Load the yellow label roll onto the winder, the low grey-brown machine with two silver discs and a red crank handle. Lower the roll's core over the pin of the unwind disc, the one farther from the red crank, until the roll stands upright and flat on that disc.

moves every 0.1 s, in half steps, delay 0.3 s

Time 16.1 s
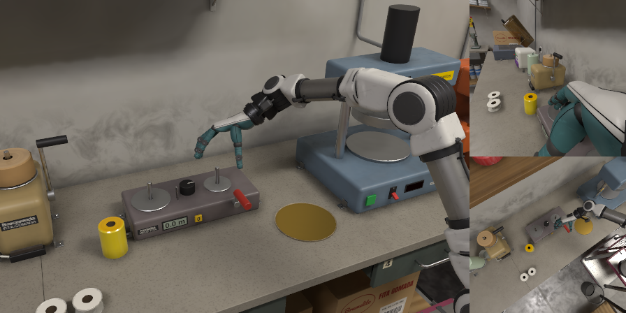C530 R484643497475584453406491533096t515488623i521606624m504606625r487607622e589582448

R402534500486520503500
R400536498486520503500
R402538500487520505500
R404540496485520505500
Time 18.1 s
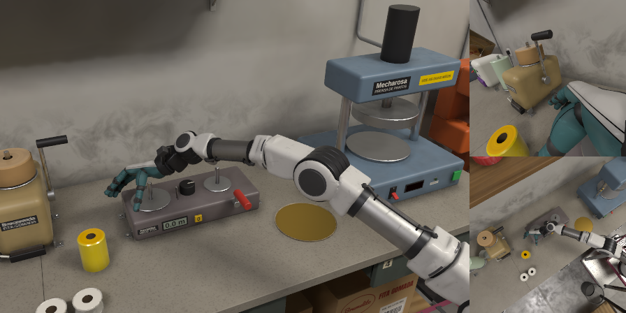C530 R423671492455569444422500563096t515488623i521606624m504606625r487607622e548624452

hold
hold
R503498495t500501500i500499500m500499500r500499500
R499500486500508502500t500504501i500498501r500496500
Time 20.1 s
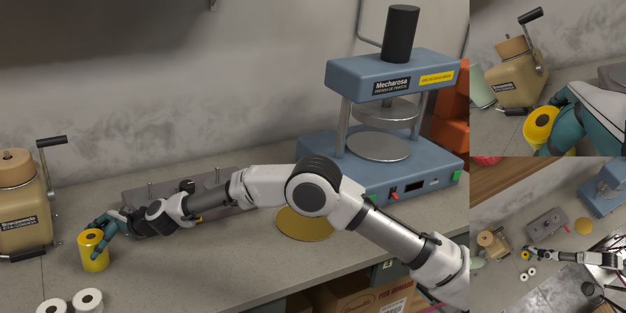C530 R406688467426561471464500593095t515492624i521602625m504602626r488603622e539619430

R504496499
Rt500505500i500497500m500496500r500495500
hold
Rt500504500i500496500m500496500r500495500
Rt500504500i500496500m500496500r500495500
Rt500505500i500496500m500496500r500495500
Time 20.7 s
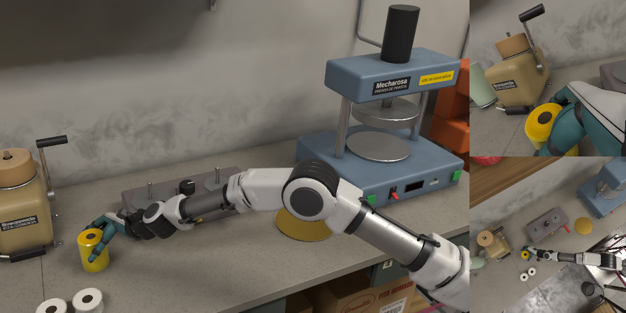C530 R405689467426561472464500593090t515495625i521600626m504600626r488600622e538620430

Ri500496500m500495500r500495500
Rt500504500i500496500m500495500r500495500
Rt500505500i500496500m500495500r500495500
Ri500496500m500495500r500495500
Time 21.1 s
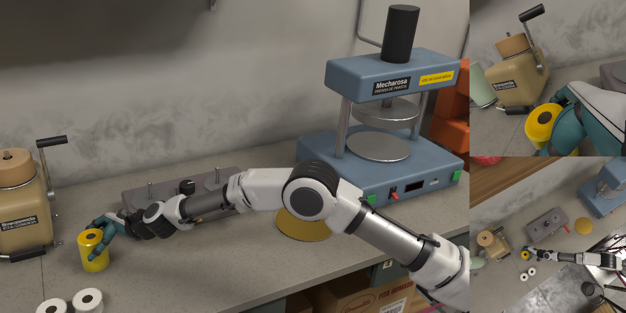C530 R405689467426561472464500593079t515501625i521595626m504595626r488594622e538620430

Rt500504500i500496500m500495500r500495500
Rt500504500i500496500m500495500r500495500
Rt500504500i500496500m500495500r500495500
Rt500499500i500496500m500499500r499500500
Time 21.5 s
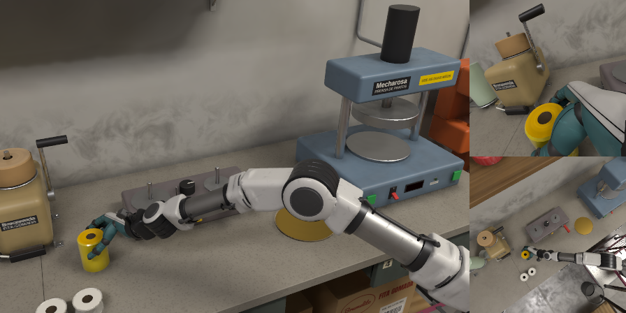C530 R405689467426561472464500593069t515505624i521590626m504588626r488587622e538620430

Ri500496500
Ri500496500r500501500
Ri500496500
Rt500505500i500499500m500498500r501499500
Rt500515499i500494499m500496499r500498500
Rt501524498i500489499m500493499r500497500
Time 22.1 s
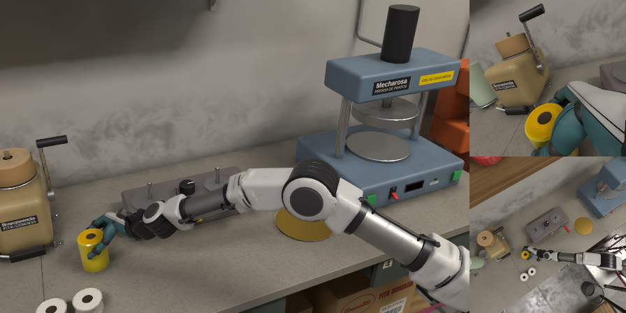C530 R405689467426561472464500593064t515505624i521583626m504586626r487585622e538620430

Rt501525498i500487499m500492499r500496500
R504492499t501525497i500484498m500489498
R504474501
R504450501i499484498r500496500
R509418504500496500500
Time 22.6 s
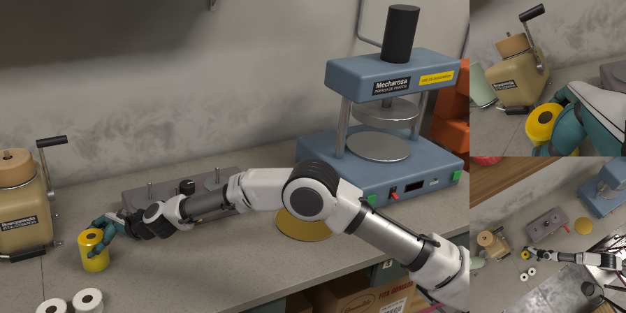C530 R405689467426561472464500593059t515509624i521582625m504585625r487585622e538620430

R512396512500494500500
R522390528500492500500
R530400539502492500500
R539408556502492500500e521474523
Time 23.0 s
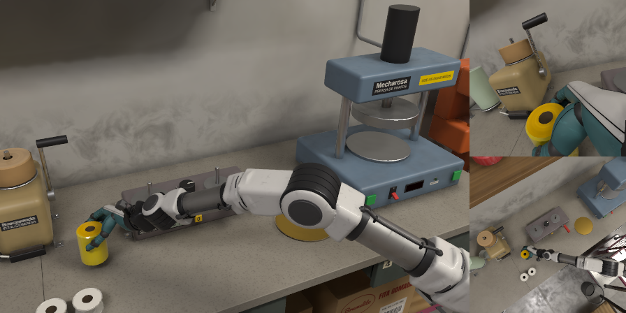C530 R406677468427561470462500593059t515509624i521582625m504584625r487584622e537615417

R543420565500490500500
R549432578500490500500
R554444581500490500500
R557454587500490500500
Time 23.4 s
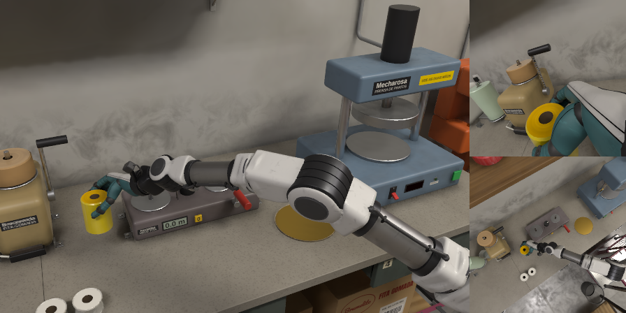C530 R412658477429562466457500590059t515509624i521582625m504584625r487584622e542609420

R559466589500492500500
R559478589500492500500
R557486585500492500500
R551498578500494500500
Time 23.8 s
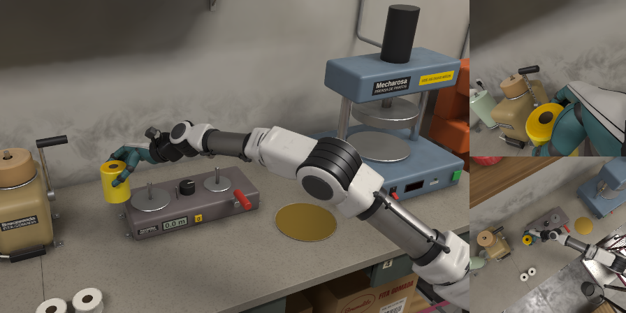C530 R422648495432562461450500587059t515509624i521582625m504584625r487584622e548607433

R542506561
R530510539
R519514523t500525497r501496499
R510510510
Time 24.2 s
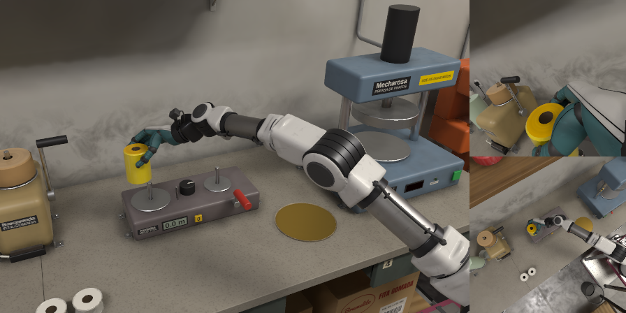C530 R433647512434562458446500584059t515509624i521582625m504584625r487584622e552610445

hold
hold
hold
hold
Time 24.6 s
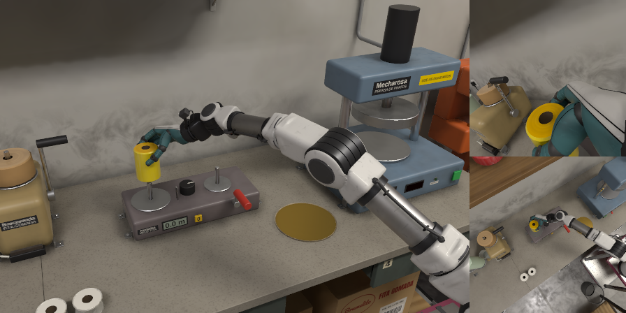C530 R436650517434562458446500584059t515509624i521582625m504584625r487584621e553611447

R504494497
R503494495
hold
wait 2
R505502495
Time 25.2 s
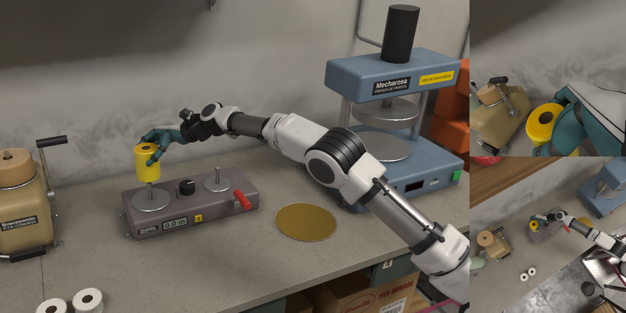C530 R436650516434562458446500584059t515509624i521582625m504584625r487584621e553611447

R506510491502500500500
R506514491
R505516495502500500500e493506497
R504520499502500500500e492510500
R504526499e494512503
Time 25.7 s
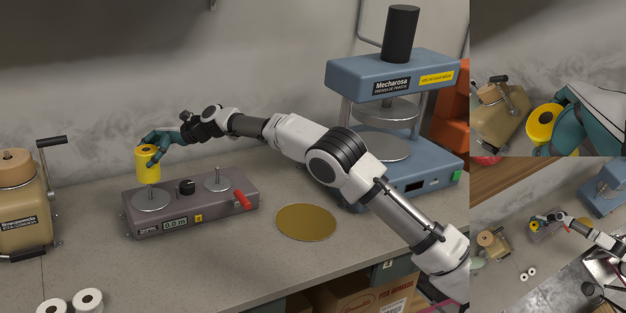C530 R436652515434562458446500584059t515509624i521582625m504584625r487584621e553609446

R504530499
R504536499
R504534497
R504532499
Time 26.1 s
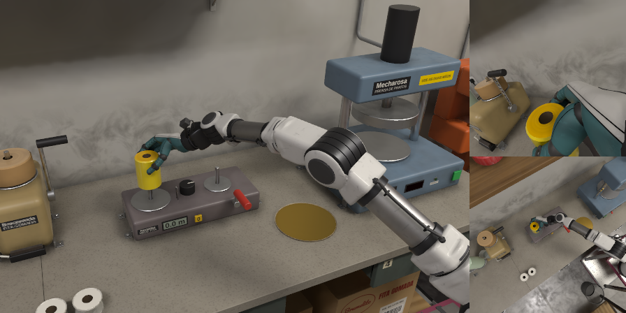C530 R436658515434563459446499584059t515509624i521582625m504584625r487584621e552611446

R504526499
R504522499
R504516499
R504512499
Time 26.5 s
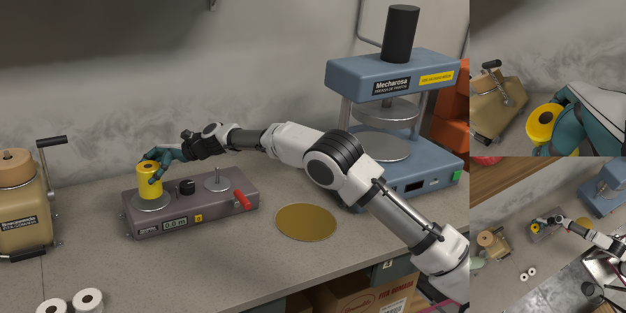C530 R436666515434563459446499584059t515509624i521582625m504584625r487584621e552613448

hold
hold
Rt501519498i500488499m500493499r500497500
Rt500506500i500496500m500497500r500499500
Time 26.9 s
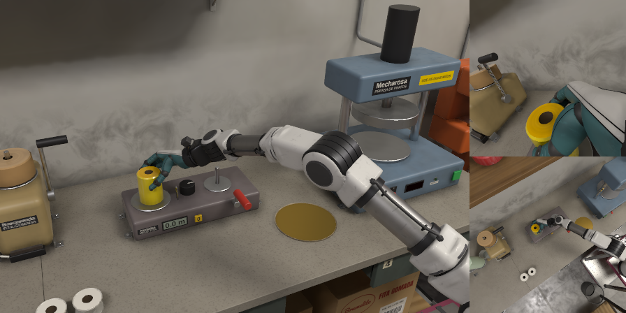C530 R436670515434563459446499584059t515509624i521582625m504584625r487584621e552614448

Rt500499500i500501500m500501500r500501500
Rt500497500i500503500m500503500r500503500
Rt500496500i500505500m500505500r500505500
Rt500484500i500519500m500516500r500513500
Rt500482499i500521499m500519500r500516500
Rr500516500
hold
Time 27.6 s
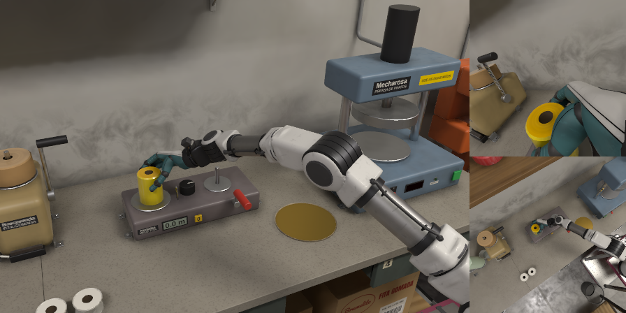C530 R436670515434563459446499584076t515501625i521592626m504592626r487591622e552614448

hold
hold
hold
R504494499
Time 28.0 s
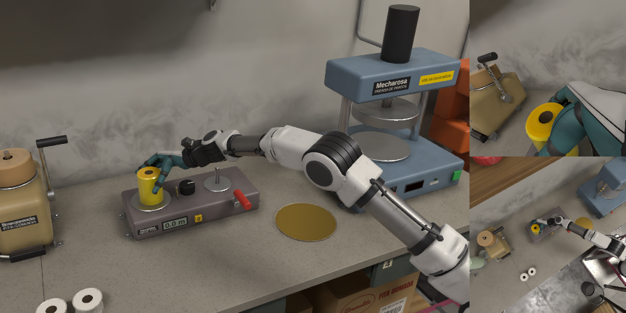C530 R436670515434563459446499584096t515488623i521604625m504606626r487607622e552614448

R516486507
R532474516
R550458527
R556446528
R562438529
R562436525
R563434521
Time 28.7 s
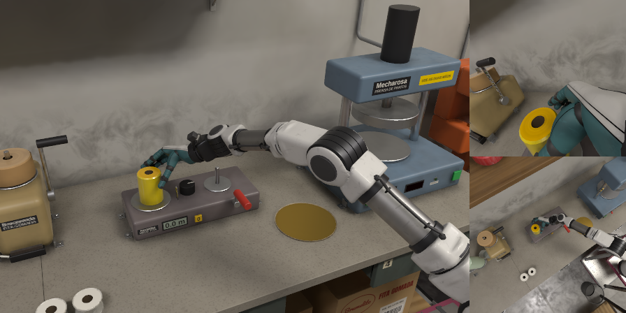C530 R443664519434563459446499584096t515488623i521604625m504607625r487607622e557608450

R558434516
R550438509
R545446504
R532460498
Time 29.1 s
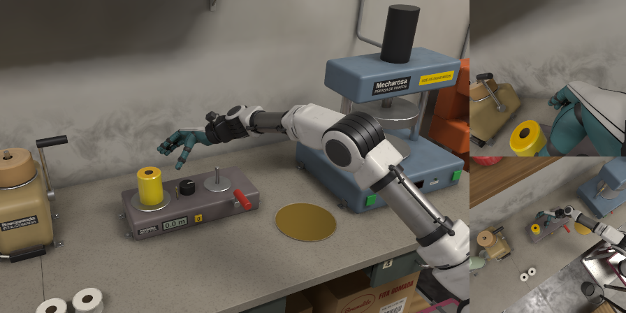C530 R455652524434563459447499585096t515488623i521604625m504607625r487607622e565600449

R524472498
R512484498
R508490499
hold
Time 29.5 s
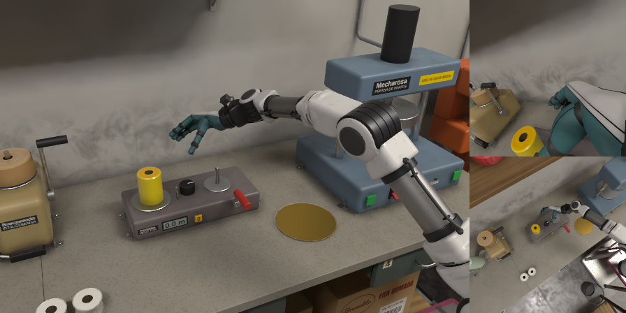C530 R463643525434563459447499584096t515488623i521604625m504607625r487607622e569594447

hold
hold
hold
R502496500
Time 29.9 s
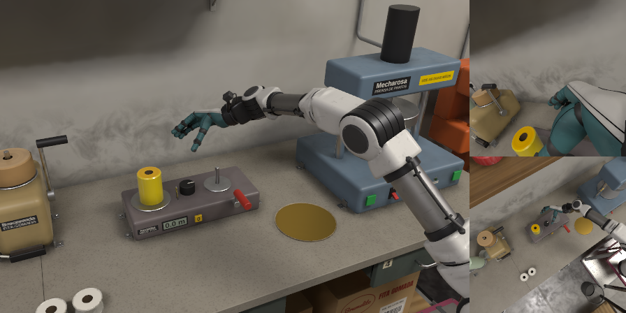C530 R464642525434563459446499584096t515488623i521604625m504607625r487607622e570594447

hold
hold
hold
hold
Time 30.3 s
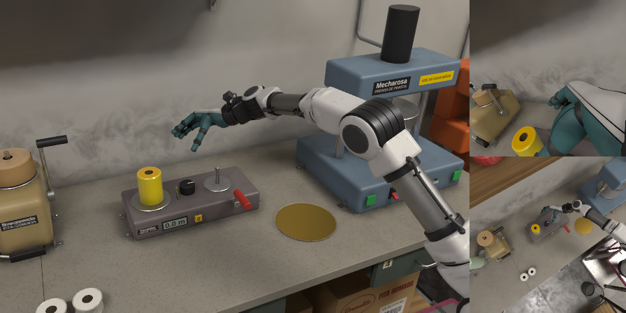C530 R464642525434563459446499584096t515488623i521604625m504607625r487607621e569594447

hold
hold
hold
hold
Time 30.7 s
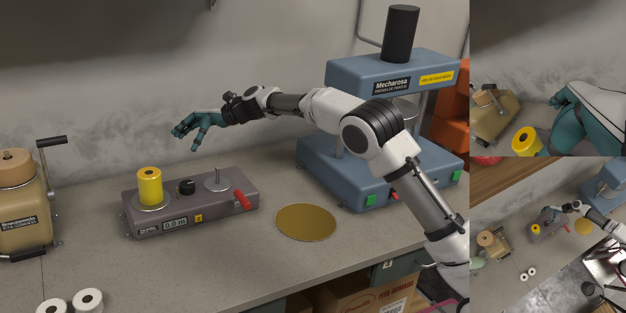C530 R464642525434563459446499584096t515488623i521604625m504607625r487607622e569594447

done
